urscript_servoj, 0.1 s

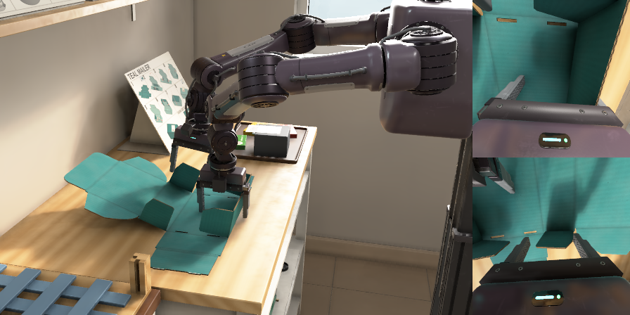R joints 84 14 -107 55 -62 3 42, 631 -98 926, 15 8 -99, 99 2 15, 89. L joints 82 9 -114 71 -58 3 64, 505 9 875, 0 -10 -99, -100 1 0, 107. Torso joints 833. Base. Camera 183 1294 1534, 21 -91 -36, -97 -23 2
servoj([1.4642, 0.2408, -1.8719, 0.9521, -1.0769, 0.0544, 0.7331]) # right
rq_move(49) # right
servoj([1.4393, 0.1627, -1.9968, 1.2451, -1.0130, 0.0557, 1.1096]) # left
rq_move(7) # left
set_torso([0.833])
set_base([0.000, 0.000, 0.0000])

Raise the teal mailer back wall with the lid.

servoj([1.4854, 0.2206, -1.8615, 0.9246, -1.1735, 0.1309, 0.7258]) # right
rq_move(52) # right
servoj([1.4248, 0.1448, -2.0039, 1.1948, -1.0165, 0.0984, 1.0823]) # left
rq_move(6) # left
set_base([0.000, 0.000, -0.0003])
